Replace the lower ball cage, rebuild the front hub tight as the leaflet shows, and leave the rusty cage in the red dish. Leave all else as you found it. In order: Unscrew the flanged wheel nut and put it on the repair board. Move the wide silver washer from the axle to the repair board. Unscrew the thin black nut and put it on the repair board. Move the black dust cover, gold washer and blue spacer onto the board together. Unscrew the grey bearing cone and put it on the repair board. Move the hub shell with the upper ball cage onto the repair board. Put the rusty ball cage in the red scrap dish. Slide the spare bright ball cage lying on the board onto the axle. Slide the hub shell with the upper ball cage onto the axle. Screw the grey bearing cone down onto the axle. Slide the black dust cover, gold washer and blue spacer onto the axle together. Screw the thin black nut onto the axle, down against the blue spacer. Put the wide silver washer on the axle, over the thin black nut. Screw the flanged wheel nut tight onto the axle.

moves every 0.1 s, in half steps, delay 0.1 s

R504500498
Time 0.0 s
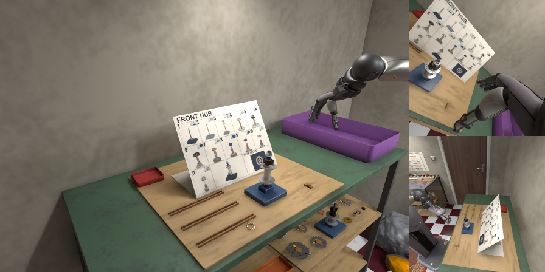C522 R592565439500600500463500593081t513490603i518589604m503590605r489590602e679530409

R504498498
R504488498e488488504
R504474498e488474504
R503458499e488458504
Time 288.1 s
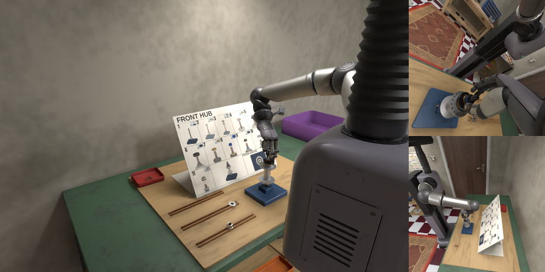C522 R554595444500600499512499401019t513523604i520555605m505554605r492534555e595528416

R496498498i500495500m500495500
Rt500499500i500495500m500495500
Ri500495500m500495500
Ri500499500m500494500
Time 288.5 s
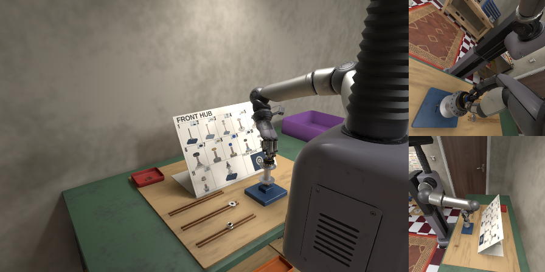C522 R554595444500600499511499401014t513523605i520551606m505549606r492534555e595528417

R500500498500504500500t500502499i500498499m500499499
R500500500500528500500t501509498i499496498m500497498r500500499
R500500500502558500500t501516496i498492497m499494496r500500497
R500498500502592500500t502518495i498491497m499491496
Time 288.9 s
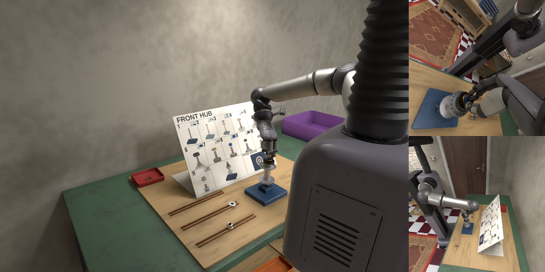C522 R554595444500600500498500400011t512526604i520550605m505548605r492534554e597529416

R502498500502616500500i498490497
R504498500500632500500m500491496r500500498
R502500498500638502500i498489496r500500498
R500500498500638502500r500500498e615660425
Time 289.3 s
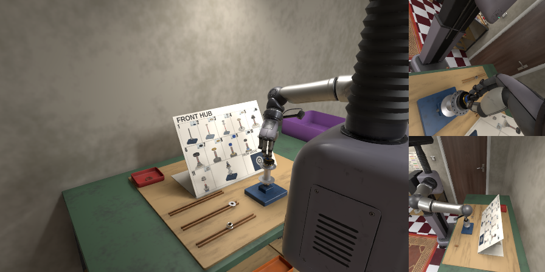C522 R554595445501600501433501426009t511527604i520550606m505548606r492534551e614537409

R498500498500638504500m500490495r500500498
R502498498500640502500
R504498498500642500500t504517494m499493496r500500498
R504498496500642500500e537580422
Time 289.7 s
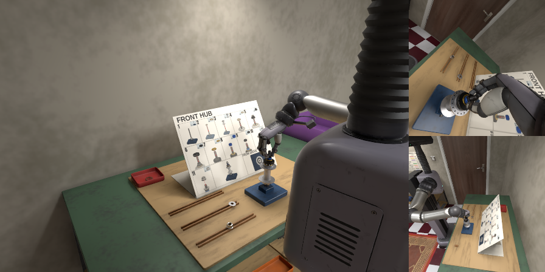C522 R554595445501600500400501496009t511526604i519549605m505547605r492534549e627563396

R504498496502642500500
R504498496502640500500t505516494r500501499e519532457
R502498494502640500500
R502498494502640500500
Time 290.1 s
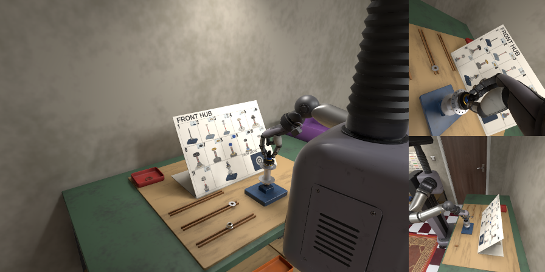C522 R555595445501600499429501570009t512528604i520551606m504547605r492535548e631569388

R500498494502640500500e485464541
R500498494502640500500t504514495i498487495r500501499
R498498494502640500500
R498498494504640498500
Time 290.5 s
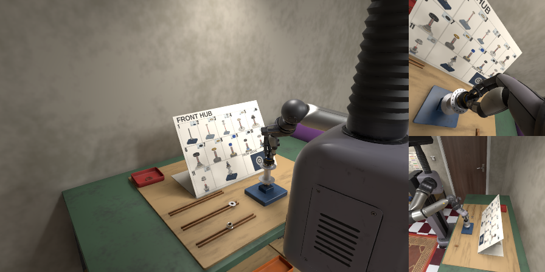C522 R555595445499600498501502600009t512528603i520551605m504548605r492536547e627560397

R498498494502638496500
R500496494502636496500
R498496494502630496500
R498496496502618496500
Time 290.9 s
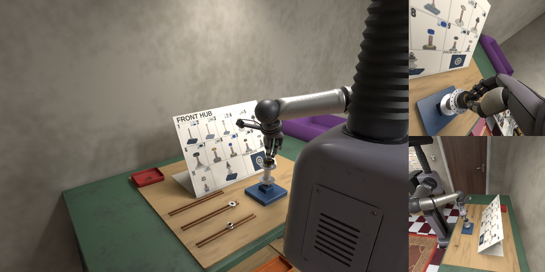C522 R555595444499600500572501570008t510528603i520550605m504546604r492536547e610533411

R496496496500600496500m501494498
R496496496500566498500t507514495m501497499
R496496496500534500500t508513496i497489496m501497499
Rt509514495i497486494
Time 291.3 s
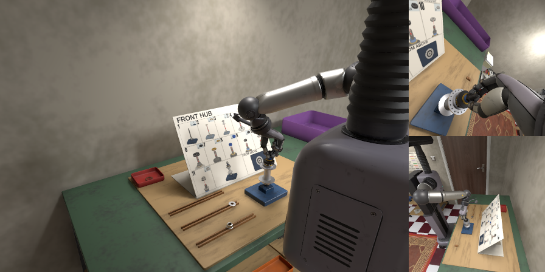C522 R555595443500600500595500531005t509530603i520551606m505543603r492536547e599527415

Rt509513496
R496498504500500500500t509514496i498484494m499498500
hold
Rt509513496m499496498
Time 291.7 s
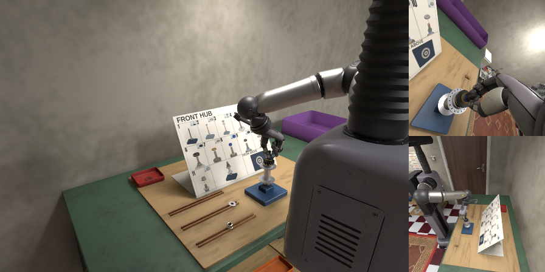C522 R555595443500600500596500530002t510531603i521550605m505542603r492536547e599527415

hold
Rt507509497i497488496m500498499
Rt502503499i499496499m500501500
Rt500499500i500501500m500502501
Rt500498500i500502500m500504501
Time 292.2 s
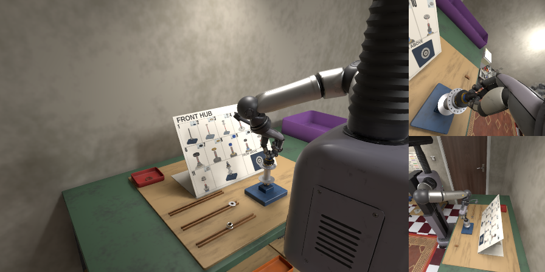C522 R555595443500600500596500529004t509530603i522551606m504541603r492536547e599527415

Rt501497500i500503499m500505501
R496498502t502496500i500504499m500505500
Rt504491500i499507499m500514501r500499504
Rt505490501i498506500m501516502
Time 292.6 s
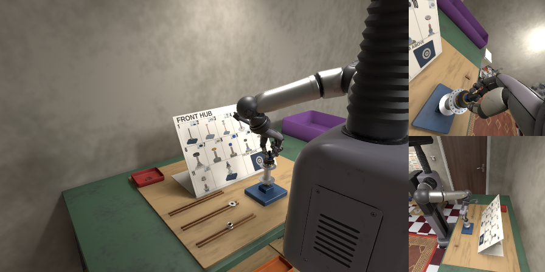C522 R554595444500600500595500530015t510525603i522556605m504548603r492536547e599527415

Rt503494501i498503500m501514501r500500505
Rt501499501i499500500m501504501r500499505
Ri500499500m500499500
R500484498500486500500t500498500i500503500m500501500r500499503e506484492
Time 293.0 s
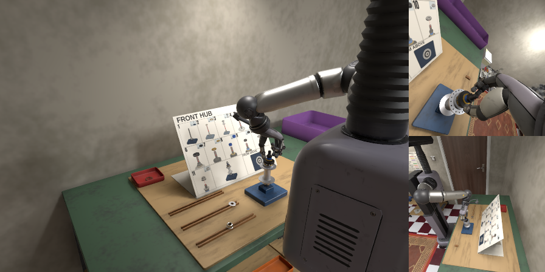C522 R554595444500600500595500530027t513519604i520559605m505560605r492534554e599527415

R500456498500462500500e525474482
R490440493500438500500m500503500e538476476
R473442482500424500500e537486478
R446462470500418498500e515488489
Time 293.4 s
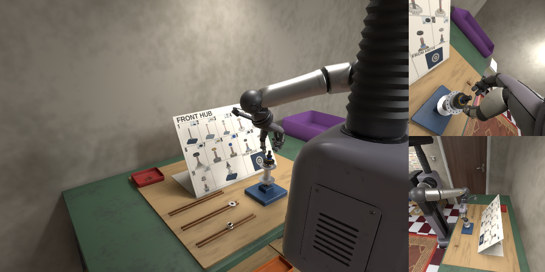C522 R553588443500600500583501556033t513517604i520562605m505562605r492534555e604524412

R416486459502412498500
R401510452502408500500
R397532449500402500500
R409552454498400500500
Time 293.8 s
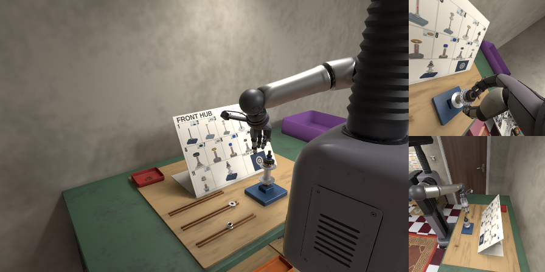C522 R539588436501600500543499590033t513517604i520562605m505562605r492534555e600520412

R426572461498398500500e493520512
R442590468500396502500e507540512
R452604475500396502500e515550513
R459610477500400502500
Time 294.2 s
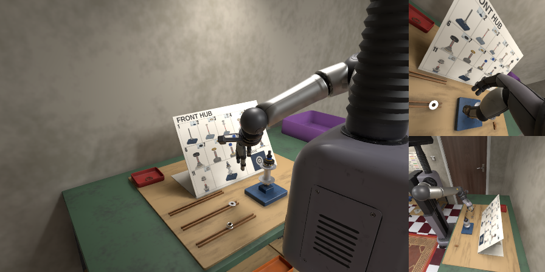C522 R527601431501600501485500599033t513517604i520562605m505562605r492534555e599524414

R465614480498408502500e505554514
R475606484498428502500e493548516
R487592489500456502500e485544515
R494568494
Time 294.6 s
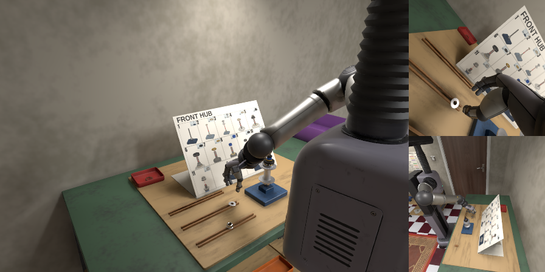C522 R523619428501600500443500582033t513517604i520562605m505562605r492534555e597532417

R498540496
hold
hold
hold
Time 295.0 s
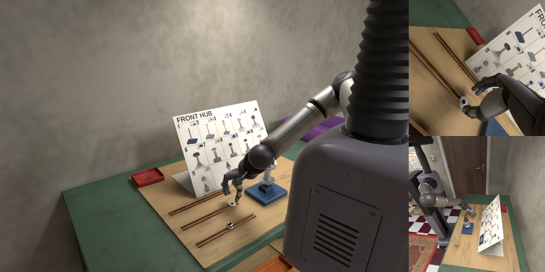C522 R522624428500600501441499581033t513517604i520562605m505562605r492534555e596534418

hold
R500498500
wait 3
R500514500
R502530500
R502542500
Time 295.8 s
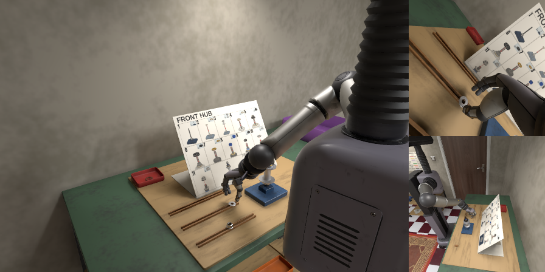C522 R523625428500600500442500581033t513517604i520562605m505562605r492534555e595535418

R502540498
R500526498
hold
hold
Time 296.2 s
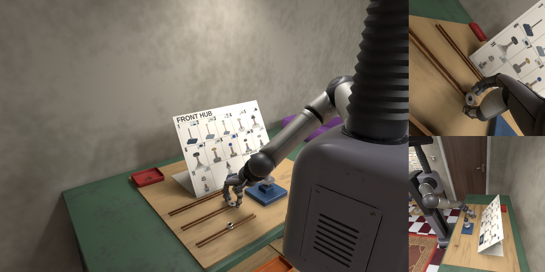C522 R523631428500600500441500581033t513517604i520562605m505562605r492534555e593538419

hold
hold
R498500500t500505500i500495500m500496500
hold
Rt500505500m500496500
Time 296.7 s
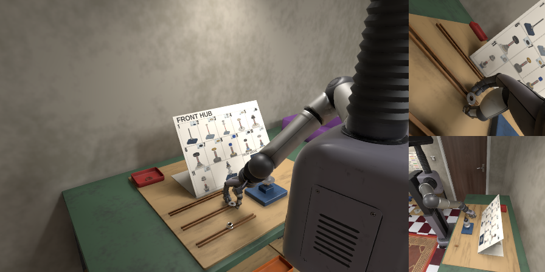C522 R523632428500600500441500581027t513520604i520559605m505560605r492534555e593538419

Rt500504500i500495500m500496500
Rt500504500i500495500m500496500
Ri500495500m500496500
Rt500499500i500501500m500496500
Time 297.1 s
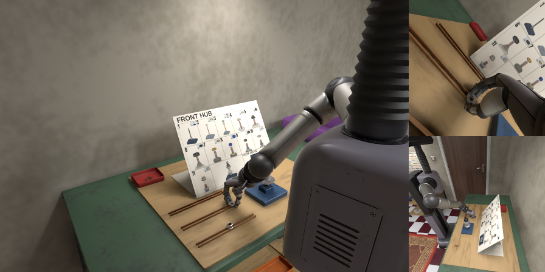C522 R523632429500600500441500581020t512523605i520555606m505555605r492534555e593538419

Ri500501500m500496500
R500500498m500495500
Rt500503500i500497500m500500499
Rm500501500r500500499
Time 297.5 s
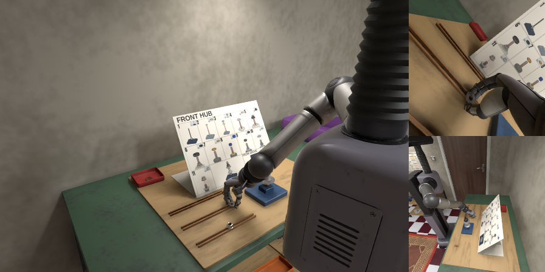C522 R523632429500600501441499581020t513522605i520556606m505552605r492534555e593538419

hold
R500494498
R500488498i499498499r500500499
R500478498
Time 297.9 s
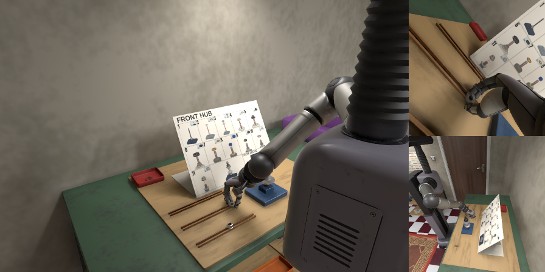C522 R523631429500600500441499581019t512523605i520555606m505553605r492534554e593538419

R498468498t501502499
R504446502
R516420507
R525396514
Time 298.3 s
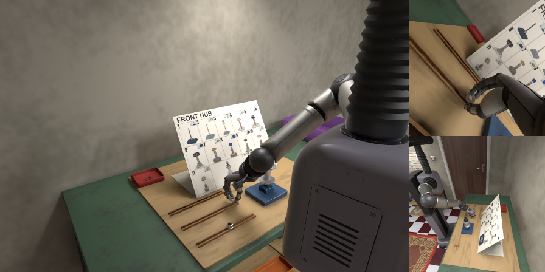C522 R524623429500600501442499581019t513522604i520555605m505553605r492534554e598534417

R533378514
R535370514e614544441
R533368512e602608442
R535370514e577636449
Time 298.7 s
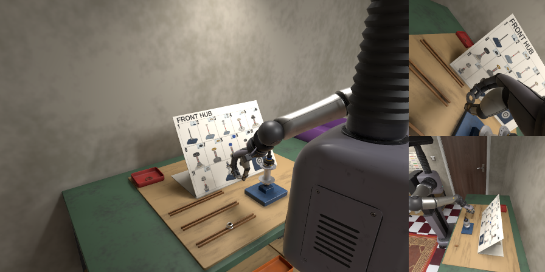C522 R530602432499600501442499581019t513522604i520555605m505553605r492534554e617540407

R545376519e549618457
R555398524498480498500e539584456
R556432526500446496500e533564456
R554462526500414498500e525556459
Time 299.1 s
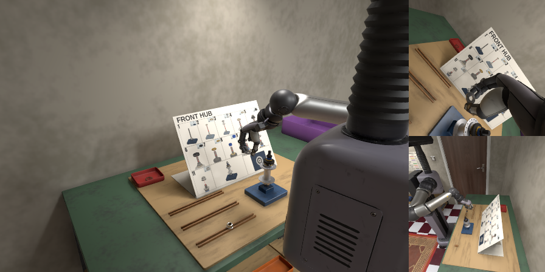C522 R537584436500600500433500574019t513522604i520555605m505553605r492534554e625557400

R552484525500394498500e516542471
R552494527500388500500
R552502527502386500500e500488504
R552504527502388502500
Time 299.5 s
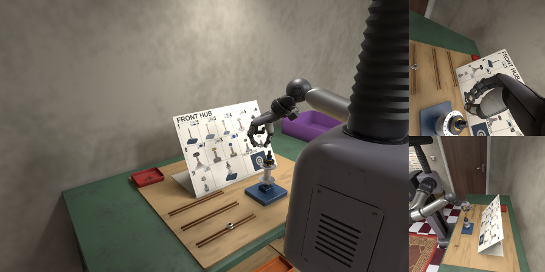C522 R547583440501600499402501521019t513522604i520555605m505553605r492534554e626562397

R550504525502392502500
R541502521500412502500
R523500514500446502500
hold
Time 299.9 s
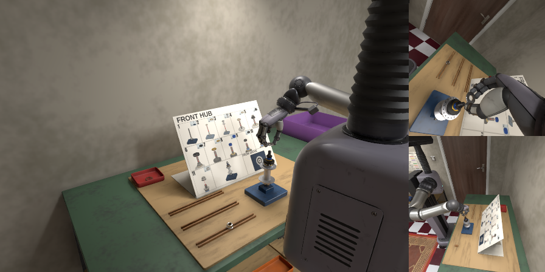C522 R554584444499600499405499469019t513522604i520555605m505553605r492534554e624554401

hold
hold
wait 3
Rt499502500
hold
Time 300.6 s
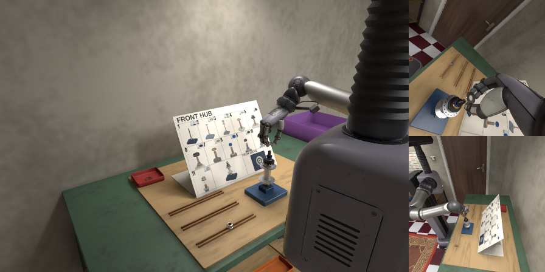C522 R554584444499600500406499466019t513522604i520555605m505553605r492534554e624554401

hold
R498508498
R498516500
R496526502
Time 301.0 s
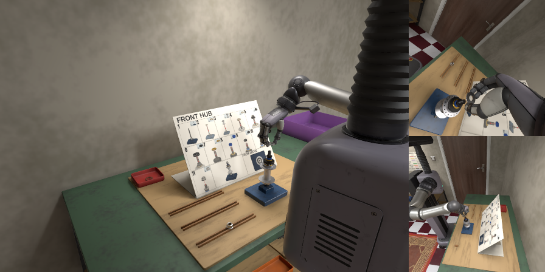C522 R554584444499600500406499466019t511522605i520555605m505553605r492534554e624554401

R496528504
R496524502
R498516500
R498514498
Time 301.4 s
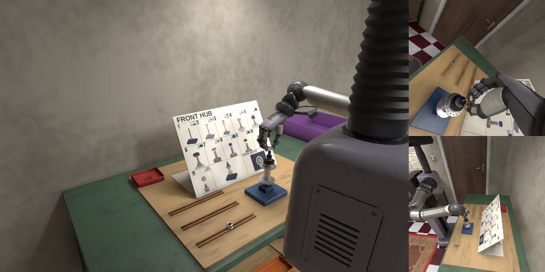C522 R554589445499600500406499466019t511522605i520555605m505553605r492534554e624554401

R498512498
hold
hold
Rt502502500
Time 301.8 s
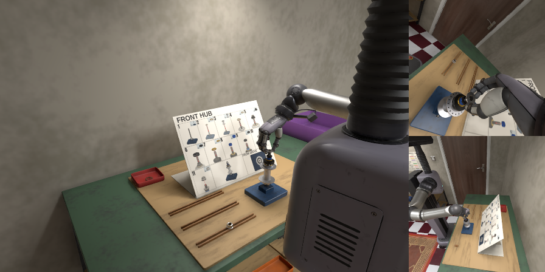C522 R554591445499600499406499466019t511522605i520555605m505553605r492534554e624554401

hold
hold
R500504500
R500510500
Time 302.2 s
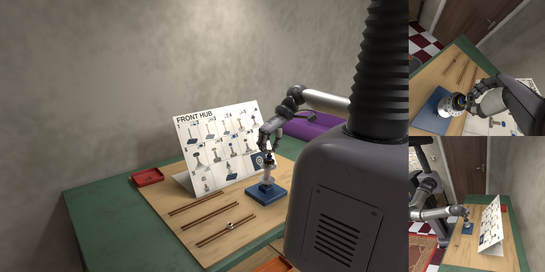C522 R554591445499600500406499466019t513522605i520555605m505553605r492534554e624554401

R500514498
R498514498
R498512498
R498510498t500503499
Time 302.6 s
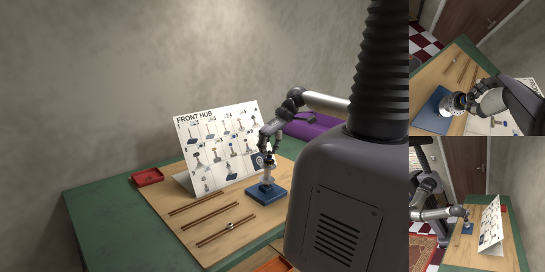C522 R554593445499600499406499466019t513522605i520555605m505553605r492534554e624554401

hold
hold
hold
hold
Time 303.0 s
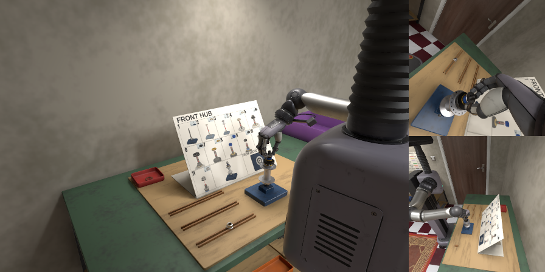C522 R554594445499600500406499466019t512523604i520555605m505553605r492534554e624555401

Rt500501500i500499500
Rt501500500i500499500
Rt500498500i500502500m500502500
R498496500502496500500t500497500i500503500m500503500
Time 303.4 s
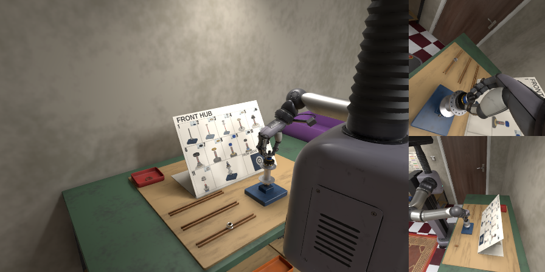C522 R554594445499600500406499466020t512522605i520556606m505554605r492534554e624555401

R498474500502474500500t500496500i500504500m500505500
R496452496500450500500t500495500i500506500m500507500
R485444483500434500500m500506500r500500501
R470452464500430498500
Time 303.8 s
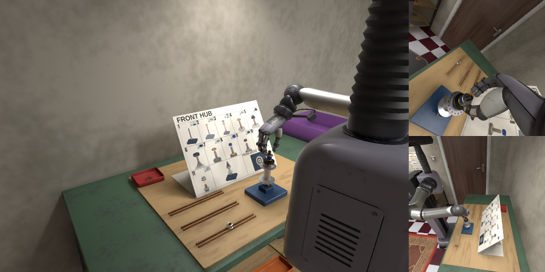C522 R554589445499600500416499446031t512517604i520561606m505560605r492534554e621547405

R450472439500430498500r500500502
R433490418500432500500
R424506405500432500500
R420516401500432500500
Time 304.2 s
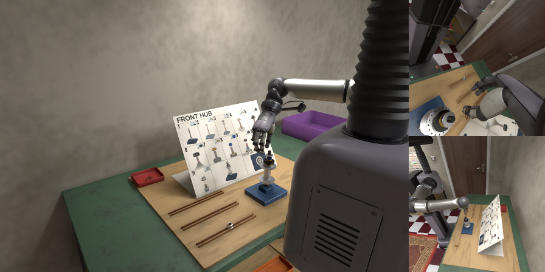C522 R544586433500600500444500417033t512516604i520562606m505562605r492534555e613536410

R420528401498426500500
R424544405498422500500
R430562411498414500500
R435576420500410502500
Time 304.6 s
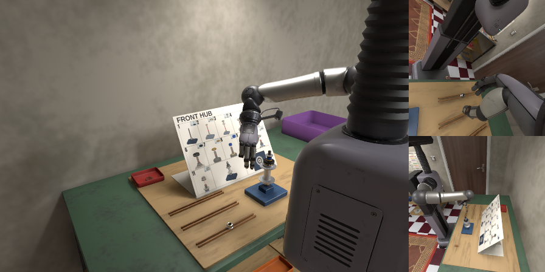C522 R531592417501600500485500401033t512516604i520562606m505562605r492534556e596526416

R441588424498406502500
R444596430498408502500
R450598437500414500500
R457598445500424502500
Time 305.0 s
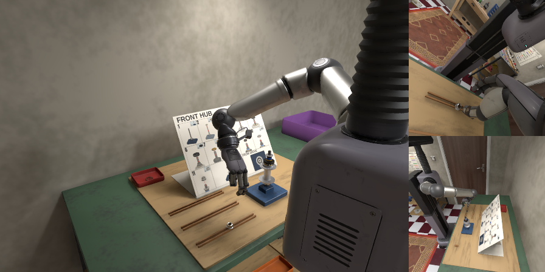C522 R522608406501600500538499408033t512516604i520562606m505562605r492534556e572527419

R470588460500448502500e416546501
R485574477500472502500e448544501
R497548490
hold
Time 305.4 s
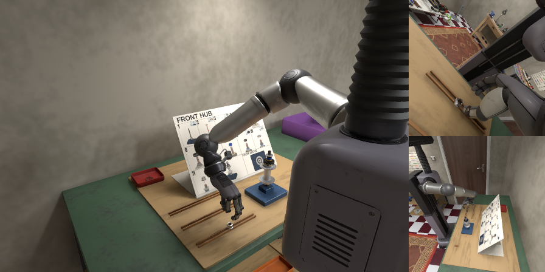C522 R518621401500600499559499419033t512516604i520562606m505562605r492534556e560534419

R500506498
hold
hold
hold
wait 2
